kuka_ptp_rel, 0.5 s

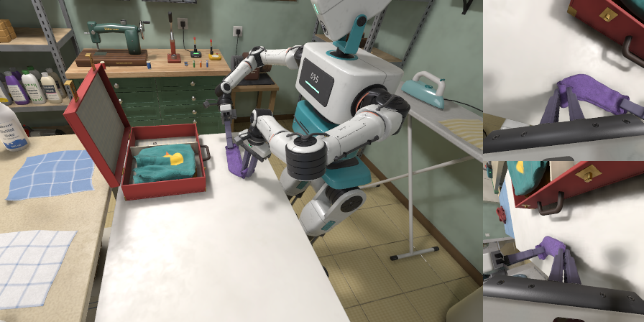R joints 54 67 -77 110 115 -47 31, 389 -139 33, 2 75 -67, -19 -65 -74, 4. L joints 86 23 -104 116 -106 71 127, 358 22 18, 8 -12 -99, 51 -85 14, 18. Torso joints 344. Base. Camera 618 729 681, -24 -74 -63, -96 26 7

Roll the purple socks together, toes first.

R: PTP_REL {A1 -0.05, A2 0.00, A3 0.01, A4 -0.06, A5 0.06, A6 0.00, A7 -0.10}
R: GRIP(0.0)
L: PTP_REL {A1 0.03, A2 0.39, A3 0.00, A4 0.45, A5 0.08, A6 0.17, A7 0.01}
L: GRIP(10.2)
